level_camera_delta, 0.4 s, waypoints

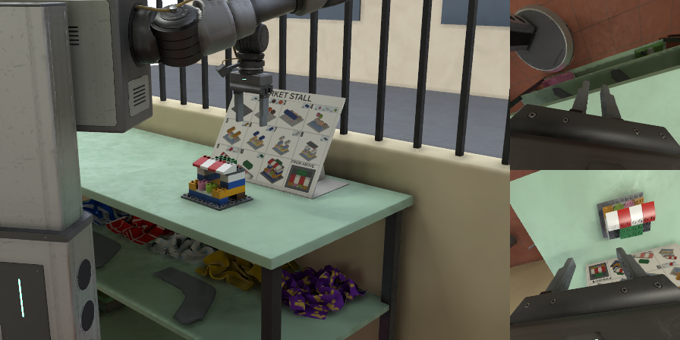R -10 323 1610, 0 100 0, -71 0 70, 76. L -607 393 1728, 0 100 0, -26 0 97, 22. Base. Camera 560, 0 27 96, 100 0 0

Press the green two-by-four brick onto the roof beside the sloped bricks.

done
